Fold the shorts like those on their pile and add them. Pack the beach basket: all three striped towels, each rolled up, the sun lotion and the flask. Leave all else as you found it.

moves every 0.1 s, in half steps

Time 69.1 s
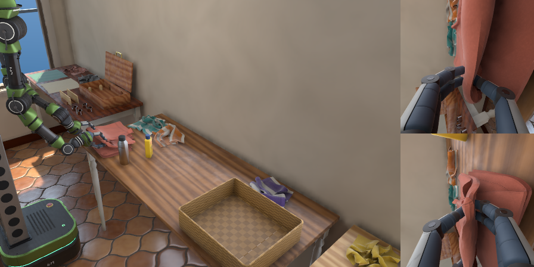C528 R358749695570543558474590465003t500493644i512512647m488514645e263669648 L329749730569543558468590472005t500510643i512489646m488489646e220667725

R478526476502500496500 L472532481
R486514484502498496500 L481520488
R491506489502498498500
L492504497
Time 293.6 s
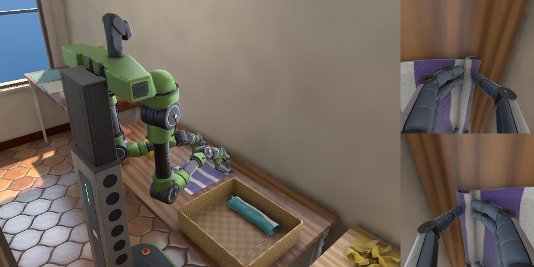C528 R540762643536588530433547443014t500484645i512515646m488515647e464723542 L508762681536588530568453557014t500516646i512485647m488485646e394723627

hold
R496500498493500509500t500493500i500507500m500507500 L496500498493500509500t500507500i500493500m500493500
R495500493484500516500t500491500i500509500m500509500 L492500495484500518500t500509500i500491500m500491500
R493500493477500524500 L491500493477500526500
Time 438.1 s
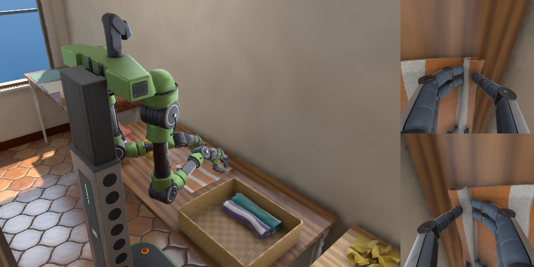C528 R537764645537588531433548444015t500483646i512515647m488515647e462723542 L507764681537587531567451556014t500516646i512484646m488485646e392723628

R496500498484500520500i500509500 L496500498484500520500m500491500
R496498498477500528500t500493500 L496498496477500528500i500493500
R494500497475500530500 L496500496475500530500
R494500497475500531500 L494500495475500531500
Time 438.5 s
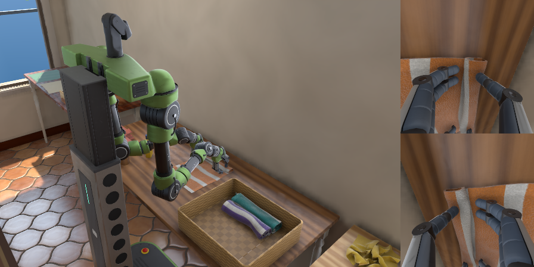C528 R537764644526594521428534440031t500475646i512524647m488523647e465723547 L506764680526594522572466561031t500525646i512477646m488477647e398723630

R494500495475500530500 L494500495475500530500
R496498496482500522500 L496498496482500522500
R496498498
hold
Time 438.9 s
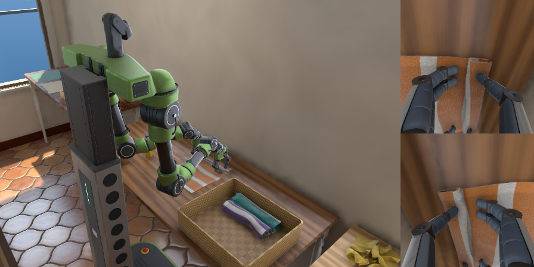C528 R536764643513598511424517437032t500475646i512524647m488523647e470722554 L506764680514598511575482564032t500525646i512476646m488476647e404722632

hold
hold
hold
R496492504502500498500t500503499i500497499m500497499 L503492492500500498500t500497499i500501500m500501500
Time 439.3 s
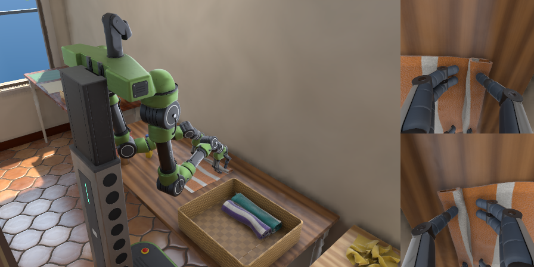C528 R536764643512599510424516437032t500475646i512524647m488523647e470722554 L506764679512599510575484564032t500525646i512476646m488476647e405722632

R491484509502500496500t500508497i500494498m500494498 L506482485502500496500t500491497i500506498m500506498
R488474515505500494500t500503499i500497499m500497499 L508472477505500494500t500497499i500502499m500502499
R488468517t500507498i500494499m500494499 L510468477t500492497i500507498m500507498
R498468518498500504500t500500501i500500501m500500501 L515470488498500504500t500500501i500500501m500500501
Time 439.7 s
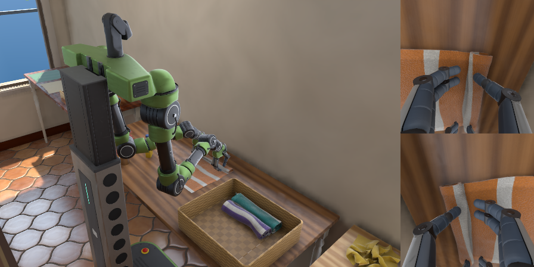C528 R534761645515598512425519437021t500480644i512519646m488519646e469722554 L507761677515598512575481563022t500519644i512480645m488480645e404722632

R512472521489500513500t500505499i500496499m500496499 L520474502489500513500t500495499i500504500m500504500
R527480527482500522500t500496502i500503501m500503501 L530480519482500522500t500505502i500497501m500497501
R539484534475500528500m500503501 L539486530475500528500i500498501m500498501
R541492534475500531500 L543492535475500531500
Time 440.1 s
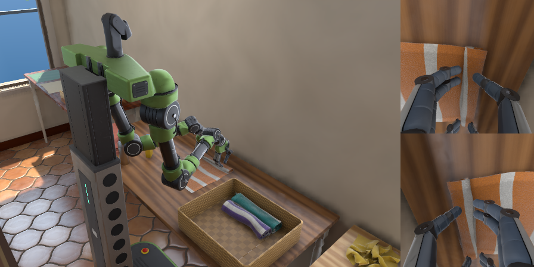C528 R538758649505600504423506436022t500480645i512520646m488519646e476720564 L511758678505600504576493565022t500520645i512480646m488480646e415720636

R539498534475500531500 L539500532475502531500
R531506525479500526500 L531506525479502526500
R522510518484500520500 L522510518484500518500
R511508509 L511508509489500511500
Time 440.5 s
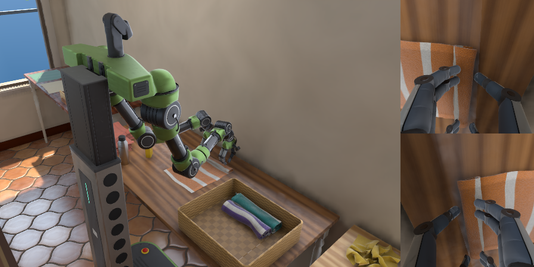C528 R543759654489599490424486437025t500478646i512521647m488520647e487714578 L517759683489599491576514563025t500522645i512479647m488479647e430713643

L504504504
hold
hold
hold
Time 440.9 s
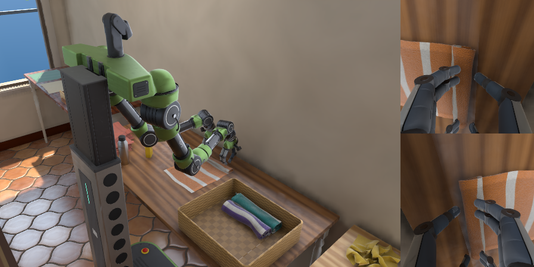C528 R544759655487599489424483437025t500478646i512521647m488520647e488712579 L517759683487598489576517563025t500522645i512479647m488479647e432712645

R500508498498500500500 L500506500
R500516500498500502500 L500514500500500502500
R500522500498500504500 L500520500
R500522500 L500522500498500504500
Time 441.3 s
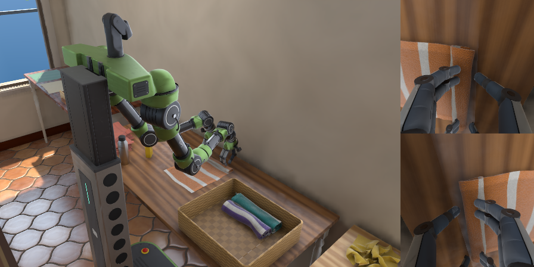C528 R544761655486598488425481437025t500478646i512521647m488520647e488712580 L518761684486598488575518563025t500522645i512479647m488479647e433712645

R502522500498500504500 L500522500
R500520500 L498522500498500502500
R500518500 L498520500498500502500
R498516500 L498516500
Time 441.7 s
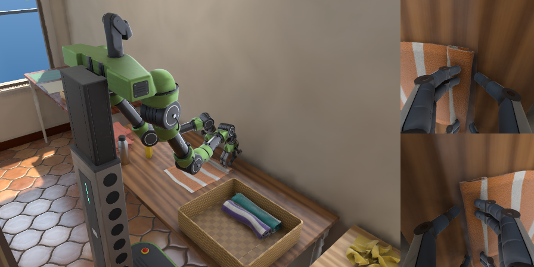C528 R544765655484598487425479437025t500478646i512521647m488520647e489711581 L518765684485598487575520563025t500522645i512479647m488479647e433711645

L498510498
hold
Rm500501500 L498502498
Li500499500
hold
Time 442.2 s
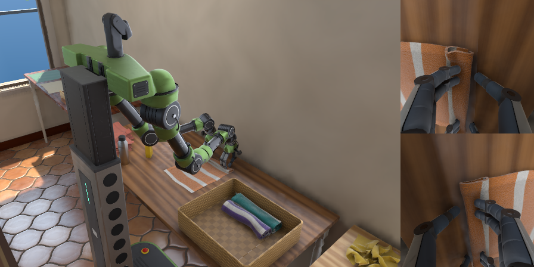C528 R544766655484598487425479437025t500478646i512521647m488521647e489711581 L518766684484598487575521563026t500522645i512479646m488479647e434711646

hold
R498500498498500502500t500505500i500495500m500495500 L496502498t500496500i500504500m500505500
R496500498 L496502498498500502500
R496500496t500505500i500495500m500495500 L494500495t500496500i500504500m500505500
R494500495t500505500i500495500m500495500 L494500495t500496500i500505500m500506500
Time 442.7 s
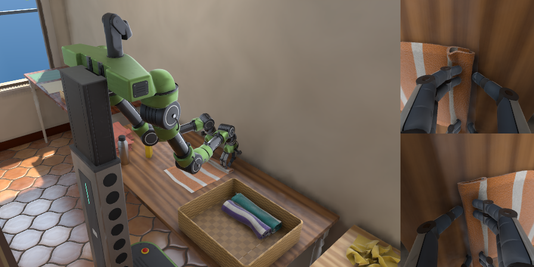C528 R544766655484598486425478438017t500483646i512517647m488517647e490711581 L517766683484598486575522563019t500518645i512482646m488482647e434711646

Rt500505500i500495500m500495500 Lt500496500
R494500495t500505500i500494500m500494500 L494500495t500496500i500505500m500506499
R494498495502500498500t500505500i500494500m500494500 L494500495502500498500t500496500i500505500m500507499
R494498495504500496500t500505500i500494500m500494500 L494500495504500496500t500496500i500505500
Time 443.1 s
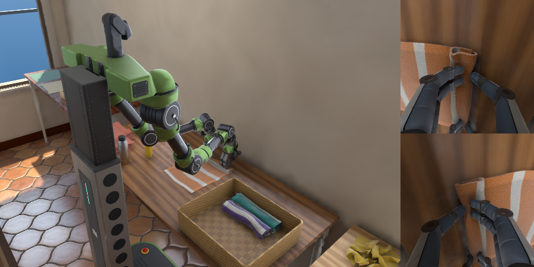C528 R543766654484598486425479437005t500489646i512512647m488512647e489712580 L517766683484598486575521563010t500514645i512486647m488487647e433711645

R494498495507500493500t500506499i500494499m500493499 L494498495507500493500t500495500i500505500m500506500
R494498495507500491500t500506500i500493499m500493499 L494498495507500491500t500495500i500506500m500506500
Rt500506500i500493499m500493499 L494498495507500493500t500494499i500507499m500506499
Rt500501499m500493499 Lt500494499i500507499m500507499
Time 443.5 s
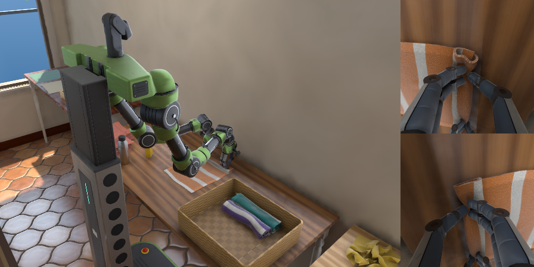C528 R542765654488599489424484437000t500492647i512508648m488508648e487713578 L516765682488599489576516563002t500509646i512490647m488490647e430713644

R498500498t500501499i500493499m500492499 Lt500494500i500507499m500507499
Ri500492499 Lt500499499i500507499m500507499
Rt500513495i500492496m500491496 Lt500499499i500505499m500502499
Rt500523489i500485492m500485492 L498502500t500488495i500510496m500510496
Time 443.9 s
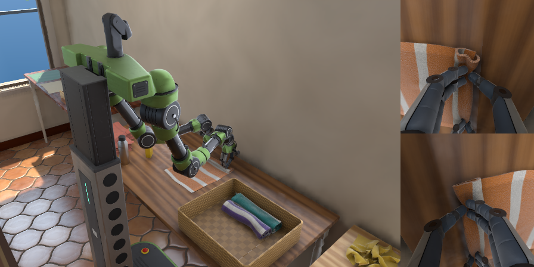C528 R542765653488599489424484437000t500491647i512506648m488505648e486714577 L516765682488599490576516563001t500510646i512493648m488492648e430713643

Rt500529483i500480488m500480488 Lt500478489i500516492m500516492
Lt500472484i500521488m500521489
Li500521489
Lt500474485
Rt500526485
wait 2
R498498498505500494500 L498500500505500494500
R496494496509500489500 L498496498509500489500
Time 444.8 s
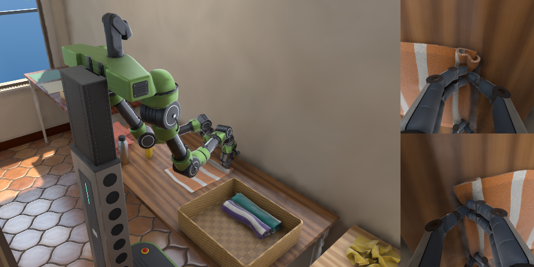C528 R542765654488599489424484437000t500493646i512506647m488505647e486714577 L516765682488599490576516563000t500508646i512493647m488494647e429714643

R493490493516500480500 L496490498516500480500
R489486491523500472500 L494486497523500472500
R487484489527500469500 L492484495527500469500
R485484488527500469500 L492484495527500469500
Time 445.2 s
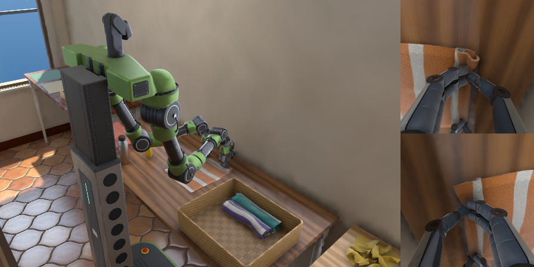C528 R541764653501600501423501436000t500493646i512506647m488505647e480718569 L516764682501600501577498564000t500508646i512493647m488494647e421717639

R489486491519500476500 L494488495521500476500
hold
hold
hold
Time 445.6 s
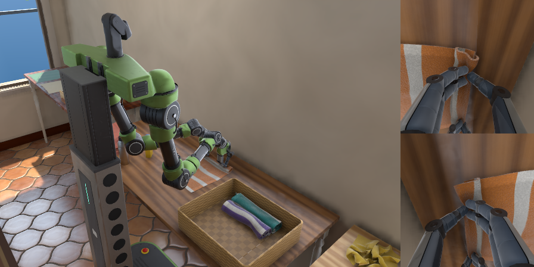C528 R540762652512599509424515437000t500494646i512506647m488505647e475720563 L516762682512599510576485563000t500508646i512493647m488494647e415720636

hold
hold
hold
R494494495509500489500 L492494495509500489500
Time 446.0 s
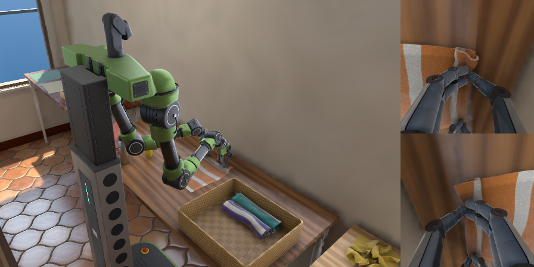C528 R541762652512599509424515437000t500494646i512506647m488505647e475720563 L516762682512599510576485563000t500508646i512493647m488494647e415720636

R491492491518500480500 L489490491516500480500
R485490486525500470500 L483490486525500470500
R482490484528500467500 L482488484528500467500
R482492484528500465500 L480492484528500467500
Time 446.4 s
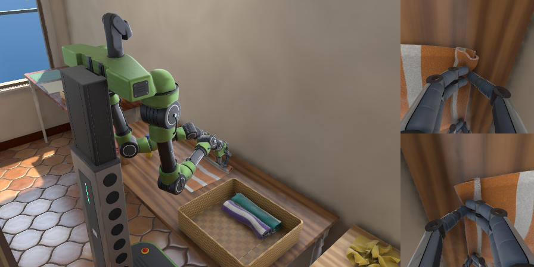C528 R540761651522596518426528439000t500494646i512506647m488505647e469722554 L515761681522596519573471562000t500508646i512493647m488494646e406722632

R480496484528500465500 L480494484528500467500
R478498482530500467500 L478498482528500467500
R474500479530498467500 L474500479530500465500
R472500475528498467500 L470502475530500465500
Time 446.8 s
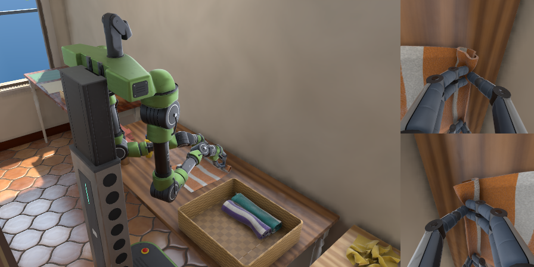C528 R537760649540586532434551446000t500494646i512506647m488505647e463723543 L512760679539586533565449556000t500508646i512494647m488494646e393723628

R469502475528498467500 L469502473528500467500
R469504475523500472500 L469502473523502472500
R469506475518498478500 L469506473518502478500
R469510475514498483500 L469510475514502483500
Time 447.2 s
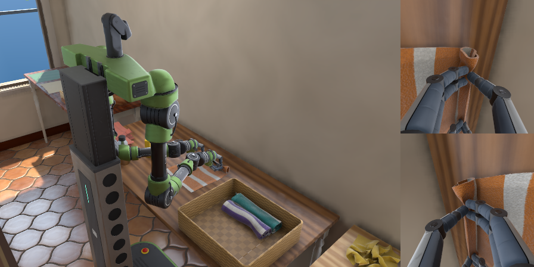C528 R532760645554571545445570455000t500494646i512506647m488505647e459722533 L507760675554571545554429546000t500508646i512494647m488495646e383723626

R469516475509500487500 L469516473511500487500
R470516477509500491500 L472514477507500491500
R476514479507500493500 L478514480505500492500
L485508488
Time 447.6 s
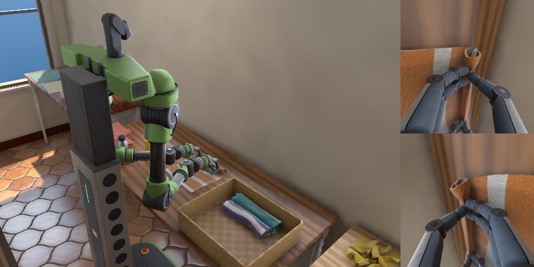C528 R527763641558565549450576458000t500494646i512506647m488505647e457721527 L502763671559565549550424542000t500508646i512494647m488495646e377722626

R493504493 L491504493502500498500
L496500498
hold
hold
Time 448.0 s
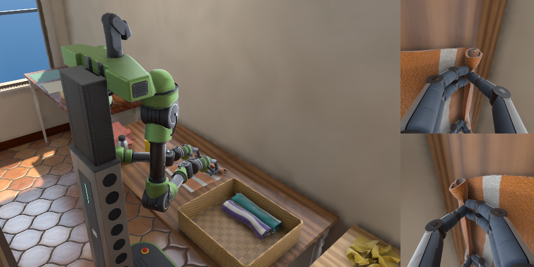C528 R527764640559564549451577459000t500494646i512506647m488505647e457721526 L501763670559564549549423541000t500508646i512494647m488495646e376722626

R500498500491502509500i500481490 L494498497493500509500i500519490
R502496500484502518500t500517490i500487493m500488493 L490498495484498518500t500482490i500513493m500512494
R500494500477500528500t500502496i500500497m500500497 L491496493477498528500t500496496i500501497m500500498
R498496498475500530500t500491500i500508500m500509500 L493496493475500530500t500506499i500492499m500492500
